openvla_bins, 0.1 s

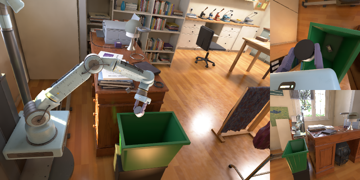R 4 111 1004, -36 93 -4, -62 -21 76, 54. Base. Camera 1466, 15 -81 -56

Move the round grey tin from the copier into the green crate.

130 136 134 134 154 136 157 128 128 128
